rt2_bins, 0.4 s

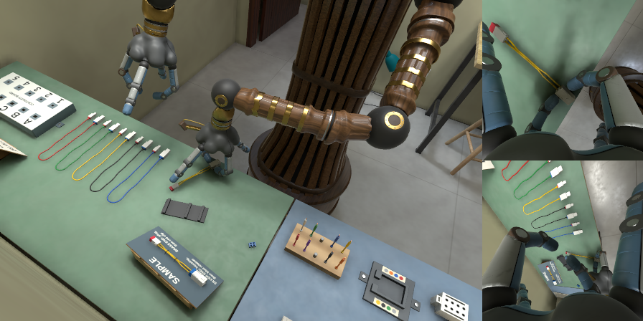R 674 -368 1013, 34 -7 -94, -35 92 -20, 30, tips 0 -25 163, 143 0 160, 0 25 162, -146 0 158. L 654 -155 802, 16 -7 -98, -37 -93 0, 31, tips 0 25 163, 146 0 158, 0 -25 162, -145 0 158. Base. Camera 1151 198 1577, -57 -29 -77, -51 86 6

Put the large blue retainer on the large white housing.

0 128 128 128 128 128 128 216 128 128 128 128 128 128 128 128 128 128 128 128 128 128 162 128 128 128 215 128 128 128 128 128 128 128 128 128 129 128 128 128 128 128
